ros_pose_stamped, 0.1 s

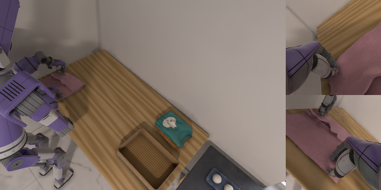R 289 85 797, 0 0 -100, 100 5 0, 26, tips 15 26 125, 21 67 125, 5 67 126, -12 68 122. L 495 234 801, 0 0 -100, -99 14 0, 0, tips 15 -42 122, 21 -54 124, 4 -53 124, -12 -51 122. Base. Camera -110 -754 1888, 58 25 -77, 54 -83 13
right_pose: {position: {x: 0.2889, y: 0.0849, z: 0.7975}, orientation: {x: 0.690, y: 0.724, z: 0.001, w: 0.000}}
right_gripper: {position: 0.0257}
right_thumb: {thumb_x: 0.0150, thumb_y: 0.0265, thumb_z: 0.1249}
right_index: {index_x: 0.0209, index_y: 0.0671, index_z: 0.1252}
right_middle: {middle_x: 0.0045, middle_y: 0.0672, middle_z: 0.1255}
right_ring: {ring_x: -0.0125, ring_y: 0.0679, ring_z: 0.1218}
left_pose: {position: {x: 0.4951, y: 0.2335, z: 0.8013}, orientation: {x: 0.655, y: -0.755, z: -0.001, w: 0.001}}
left_gripper: {position: 0.0000}
left_thumb: {thumb_x: 0.0154, thumb_y: -0.0423, thumb_z: 0.1225}
left_index: {index_x: 0.0211, index_y: -0.0537, index_z: 0.1243}
left_middle: {middle_x: 0.0042, middle_y: -0.0534, middle_z: 0.1239}
left_ring: {ring_x: -0.0123, ring_y: -0.0510, ring_z: 0.1216}
base: {forward: 0.0000, left: 0.0000, turn_left: 0.000}

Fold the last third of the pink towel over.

right_pose: {position: {x: 0.2888, y: 0.0850, z: 0.7960}, orientation: {x: 0.690, y: 0.724, z: 0.000, w: 0.000}}
right_gripper: {position: 0.0271}
right_thumb: {thumb_x: 0.0148, thumb_y: 0.0255, thumb_z: 0.1252}
right_index: {index_x: 0.0210, index_y: 0.0679, index_z: 0.1256}
right_middle: {middle_x: 0.0048, middle_y: 0.0675, middle_z: 0.1260}
right_ring: {ring_x: -0.0125, ring_y: 0.0678, ring_z: 0.1218}
left_pose: {position: {x: 0.5028, y: 0.2314, z: 0.8003}, orientation: {x: 0.655, y: -0.755, z: 0.000, w: 0.001}}
left_thumb: {thumb_x: 0.0157, thumb_y: -0.0406, thumb_z: 0.1235}
left_index: {index_x: 0.0211, index_y: -0.0547, index_z: 0.1243}
left_middle: {middle_x: 0.0041, middle_y: -0.0538, middle_z: 0.1242}
left_ring: {ring_x: -0.0123, ring_y: -0.0514, ring_z: 0.1215}
base: {forward: 0.0000, left: -0.0002, turn_left: 0.000}
